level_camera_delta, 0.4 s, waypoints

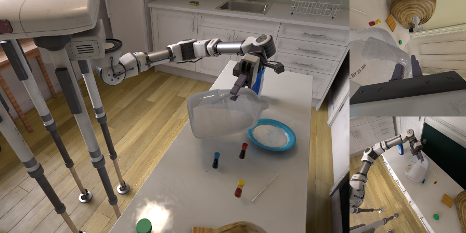R 178 380 570, -56 35 -75, -17 -94 -31, 18. Camera 623, -1 63 77, 100 1 0

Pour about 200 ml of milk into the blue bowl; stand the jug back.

R452466470495510471482
